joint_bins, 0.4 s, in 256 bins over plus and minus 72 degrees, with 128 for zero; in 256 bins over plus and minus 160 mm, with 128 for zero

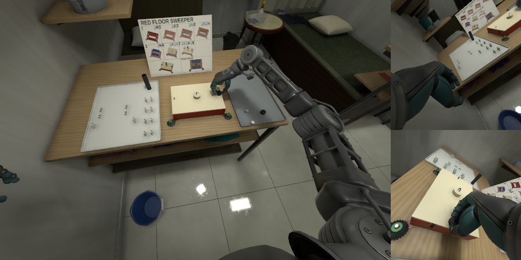R joints 62 49 -49 64 96 -76 -56, 640 -369 919, -1 0 -100, 49 87 0, 20, tips 15 30 124, 24 65 125, 6 65 125, -10 40 65. L joints 15 61 19 121 74 -97 6, 450 407 1080, 1 1 -100, -95 30 -1, 28, tips 15 -25 125, 24 -69 126, 7 -69 126, -10 -40 66. Torso joints 299. Base. Head -25 61. Camera 219 -27 1445, 43 -20 -88, -42 -91 0

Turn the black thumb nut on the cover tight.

121 142 123 162 86 151 223 11 129 136 125 127 123 127 128 125 127 128 128 126 128 128 128 128 128 128 128 76 128 128 128 128 128 128 128 128 128 128 128 128 128 128 128 128 128 128
